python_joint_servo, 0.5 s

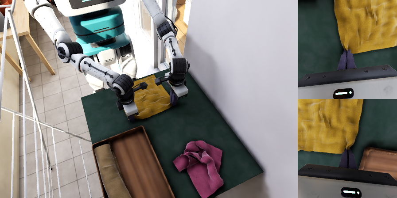R joints 63 -11 -43 35 33 -92 -59, 582 -13 14, 0 0 -100, 100 3 0, 3. L joints 51 13 -30 61 32 -103 -68, 579 214 14, 0 -1 -100, -100 -5 0, 3. Torso joints 378. Base. Camera 1019 -73 784, -54 19 -82, 38 93 -3
right.servo_j([1.091, -0.194, -0.749, 0.617, 0.570, -1.610, -1.025])
right.gripper.move(0.003)
left.servo_j([0.882, 0.224, -0.518, 1.060, 0.550, -1.794, -1.194])
left.gripper.move(0.003)
torso.move(0.378)
base.move(0.000, 0.000, 0.000)

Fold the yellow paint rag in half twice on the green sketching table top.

right.servo_j([1.090, -0.180, -0.751, 0.655, 0.557, -1.594, -1.013])
left.servo_j([0.885, 0.230, -0.523, 1.082, 0.536, -1.767, -1.199])
